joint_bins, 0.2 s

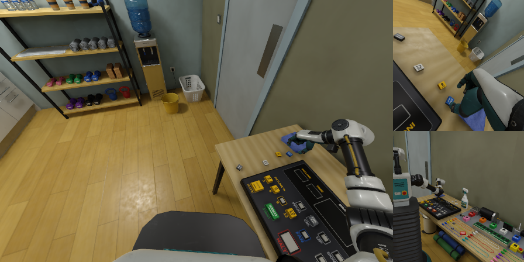R joints 24 48 77 73 -79 -47, 491 -480 81, 0 2 -100, 79 61 1, 25, tips 15 19 124, 15 75 126, 6 43 74, -10 40 66, -21 39 60. Torso joints 399. Base. Camera 76 -2 649, 66 4 -75, 5 -100 0

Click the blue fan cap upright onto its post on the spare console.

131 121 113 120 137 123 68 128 128 128 128 128 128 128 128 128 128 128 128 128 128 128 128 128 128 128
